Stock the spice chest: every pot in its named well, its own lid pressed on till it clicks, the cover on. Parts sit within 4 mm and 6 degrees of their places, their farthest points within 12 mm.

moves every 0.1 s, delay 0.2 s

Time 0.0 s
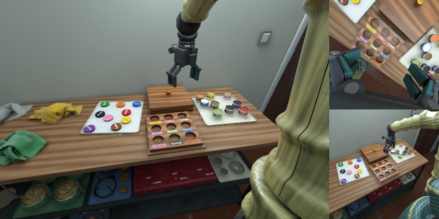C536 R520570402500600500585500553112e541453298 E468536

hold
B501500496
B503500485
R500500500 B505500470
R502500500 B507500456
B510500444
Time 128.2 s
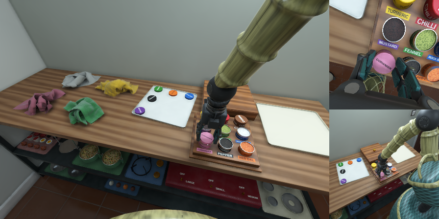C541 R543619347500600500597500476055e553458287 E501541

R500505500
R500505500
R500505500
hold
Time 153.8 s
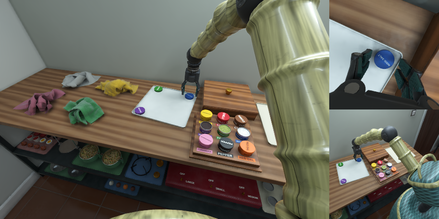C541 R539629441500600500597500477071e550504341 E501541

R500506500
R500510501
R500509501
R500505500
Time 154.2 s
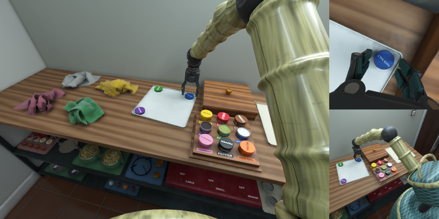C541 R539630441500600500597500477071e551504342 E501541

R500502499
R500501499500500500475
hold
hold
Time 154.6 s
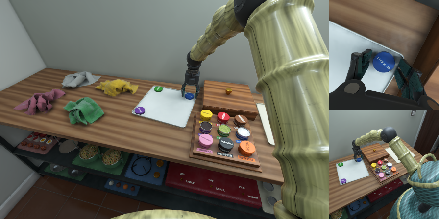C541 R539633441500600500597500477071e550506343 E501541

R499499500
hold
hold
hold
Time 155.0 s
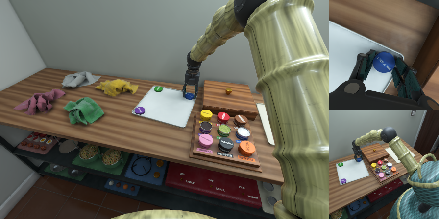C541 R539633441500600500597500477056e550506343 E501541

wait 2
R501490499
R502479497
R505468491
R509463483
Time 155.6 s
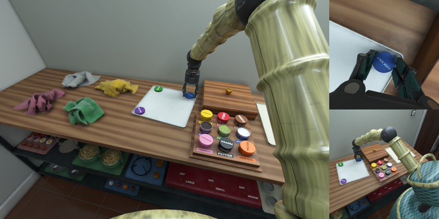C541 R539630441500600500597500477056e550505342 E501541

R516467472
R521475463
R524486458
R526494456
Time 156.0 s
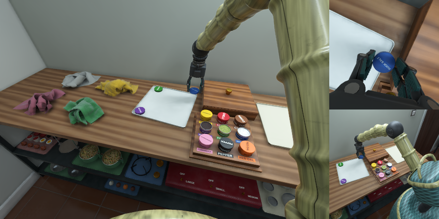C541 R545616431500600500597500477056e553493333 E501541

R527498455
R527500455
R526500455
R526501455e519481474
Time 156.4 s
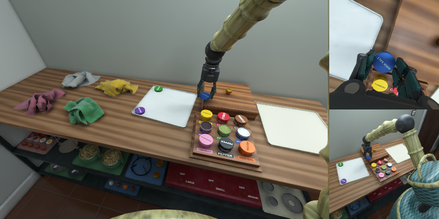C541 R556613412499600500597501477056e561480320 E501541

R526501455e519482474
R526501455e517483474
R526500455e516485473
R526500456e516486473
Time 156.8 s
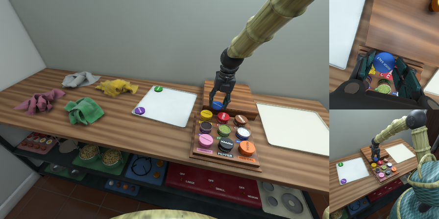C541 R568614392499600500597501477056e569471309 E501541

R526501456e516487473
R526502456e515488474
R524504458e514490476
R521505463
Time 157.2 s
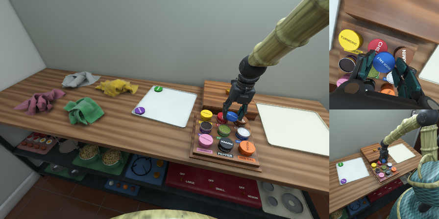C541 R579614373499600500597501477056e577465296 E501541

R515508474
R509508485
R503506494
hold
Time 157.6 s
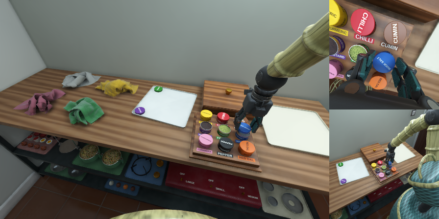C541 R587617359500600500597501477056e582462288 E501541

hold
R500499500
hold
R500501500
R500503500
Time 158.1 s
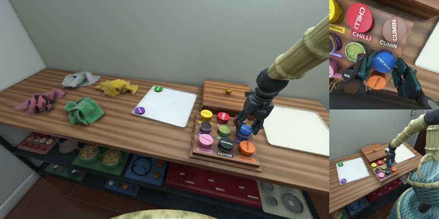C541 R588618358500600500597500477056e583462288 E501541

R500504500
R500505500
R499505499
R499505499
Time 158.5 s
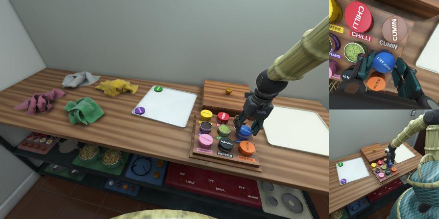C541 R588619358500600500597500477056e583462289 E501541

R500505500
R500504501
R500502500
hold
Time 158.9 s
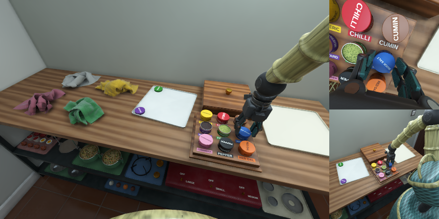C541 R588621358500600500597500477056e583463291 E501541

hold
R500506500
R500509500
R500510500
hold
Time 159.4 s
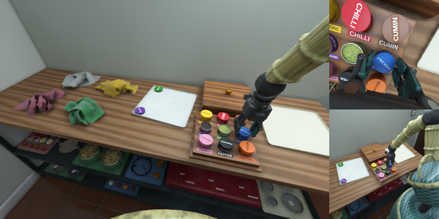C541 R588622358500600500597500477056e583464292 E501541

hold
R500504500
R500500500500500500512
hold
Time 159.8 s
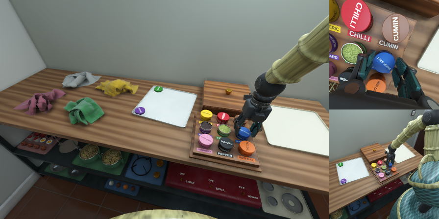C541 R588622358500600500597500477056e583464292 E501541

hold
R499499500
R499497500
R497489501
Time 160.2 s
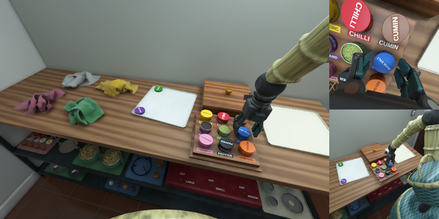C541 R588622358500600500597500477068e583463291 E501541

R492481503500500500503
R479477508
R464480514
R454489518
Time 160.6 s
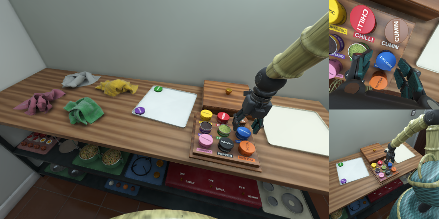C541 R585616359500600500597500476071e581462288 E501541

R450497520
R450503520
R450505520
R449506520
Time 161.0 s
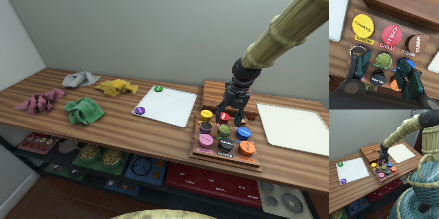C541 R566612366500600500597499477071e569460290 E501541

R449507520e472509518
R449507520e472510518
R449507520e471511517
R449506520e470512516
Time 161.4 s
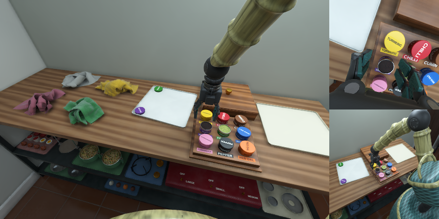C541 R543615375501600499597499477071e554464298 E501541

R449506520e470513515
R449507520e470514515
R450507520e469515514
R450507521e469516513
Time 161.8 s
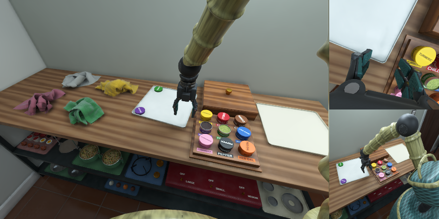C541 R521618384500600499597500477071e540469305 E501541

R449506520501500500500e470517513
R449507520e479518516
R449507520e493520521
R450507520e497522524
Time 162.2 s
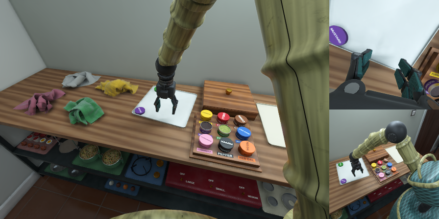C541 R498621393501600500597499477071e525476311 E501541

R451507521e496523524
R453509519e495525525
R457511517e500527526
R469512512e504523522
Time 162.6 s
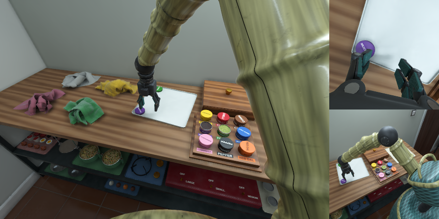C541 R476624402501600499597499476071e521486321 E501541

R483511508e501516514
R493506503
hold
hold
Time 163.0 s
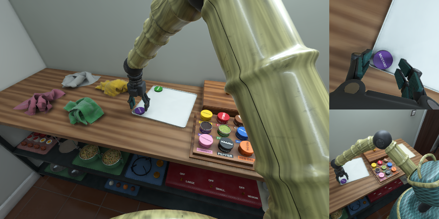C541 R464629406500600500597499476071e521496330 E501541

hold
R500506500
R500511499
R500510499
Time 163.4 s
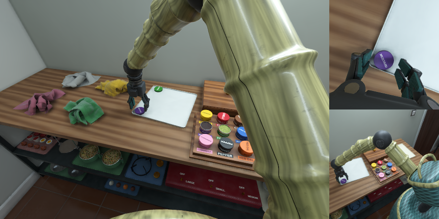C541 R464629407500600500597500476071e521496330 E501541

R500506499
R500503499
R500501500500500500475
hold
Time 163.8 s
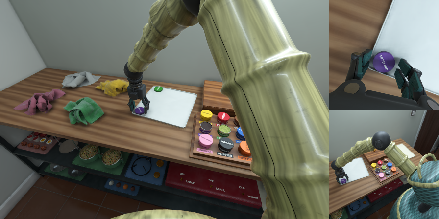C541 R464633406500600500597500476071e520498331 E501541

R500499500
hold
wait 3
R502490499
R507481497
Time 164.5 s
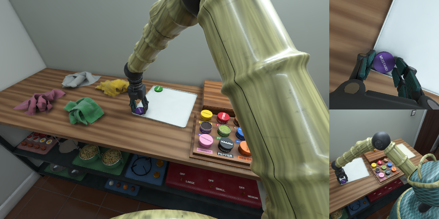C541 R464633406500600500597500476056e520498331 E501541

R519477491
R532478485
R541484481
R546491478e533477486
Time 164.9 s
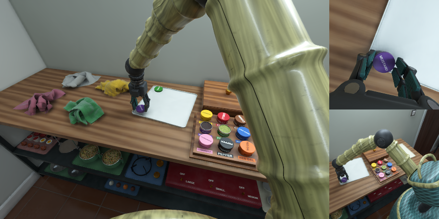C541 R468626404500600500597500476056e523493328 E501541

R547494478e534479486
R547494478e533481485
R547494478
R547494478
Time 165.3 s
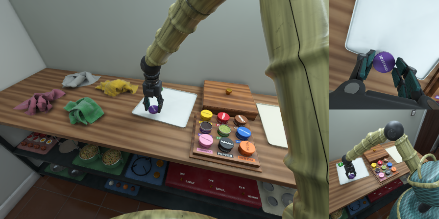C541 R487621395500600501597501476056e537482321 E501541

R548495478
R547495478
R547494479
R547494478e534487481
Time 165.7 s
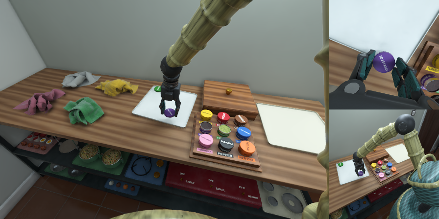C541 R508619386500600500597501477056e551474313 E501541

R547495478
R547496479
R544498480
R540500481
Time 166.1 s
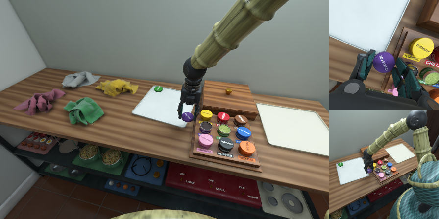C541 R529616376500600500597501476056e566468305 E501541

R529503487
R517506492
R507505497
hold
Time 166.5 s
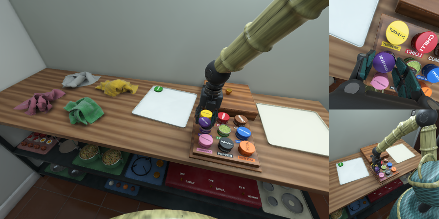C541 R546617368500600500597501476056e576466298 E501541

hold
hold
R499501500
R499503500
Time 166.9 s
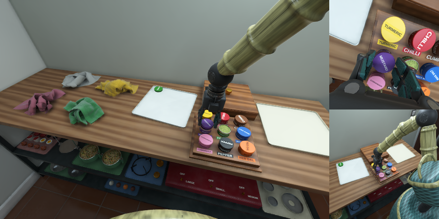C541 R548618367500600500597500476056e577466298 E501541

R499504499
R500505499
R500505500
R500505500
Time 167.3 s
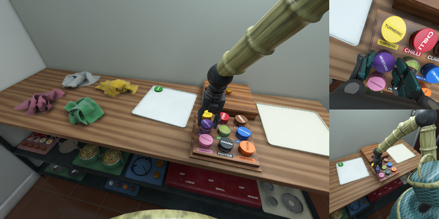C541 R548619367500600500597500476056e576466299 E501541

R500505500
R500505500
hold
R500500500
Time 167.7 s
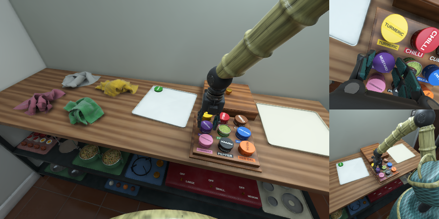C541 R548621367500600500597500476056e576467300 E501541

hold
hold
hold
hold
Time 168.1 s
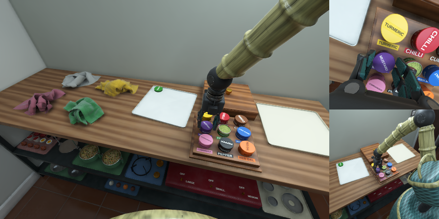C541 R548621367500600500597500476056e576467300 E501541

hold
R499503500
R499505500
R500508500
R500510500
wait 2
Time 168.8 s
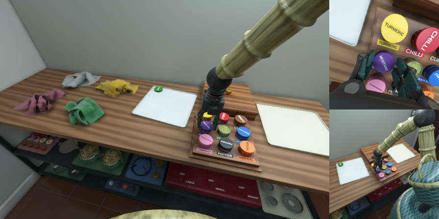C541 R548622368500600500597500476056e575467301 E501541

R500505500
R500501500500500500513
R500500500
hold
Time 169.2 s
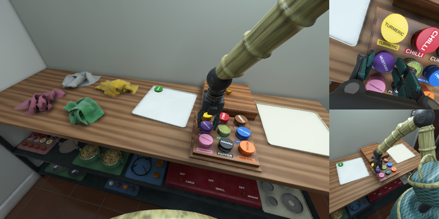C541 R548622367500600500597500476056e575467301 E501541

hold
R499498500
R497491504
R493484510500501500495
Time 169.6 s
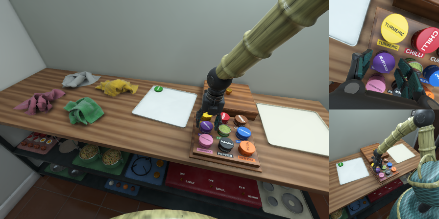C541 R548622367500600500597500476069e575467301 E501541

R485484524
R477489536500501500500
R472496544499502500500
R470501546500502500500e484519531
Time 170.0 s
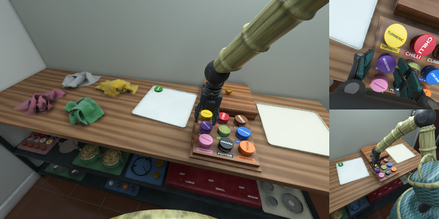C541 R545616373500600500597500476064e574467301 E501541

R471504546501502500500e483521532
R472506546501502501500e480522531
R471506547501502501500e479524531
R470506547e479526530
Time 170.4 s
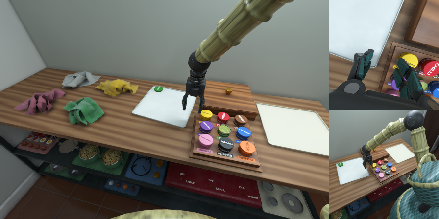C541 R532616392501600500596499473064e566474313 E501541

R471506546501502500500e478527529
R471506546501502500500
R471506546501502500500
R471506547501502500500
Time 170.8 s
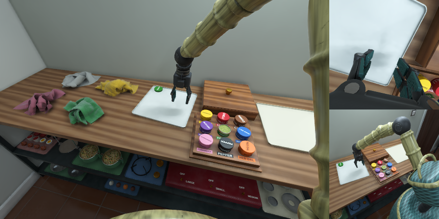C541 R520618413500600499595500470064e557485326 E501541

R471506547501502500500
R471506546501502500500
R471507546501502500500
R471507546501502500500
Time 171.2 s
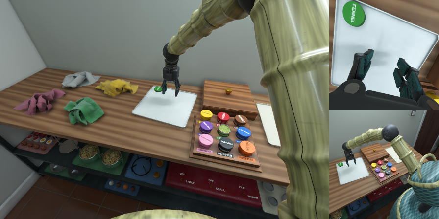C541 R507621433500600499594499467064e546500339 E501541

R473509545
R476511540501501500500
R483512529
R490511517502501500500
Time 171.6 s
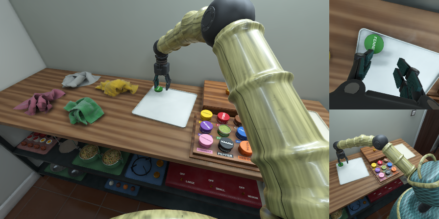C541 R494624453500600499594499465064e534521349 E501541

R496506508
hold
hold
hold
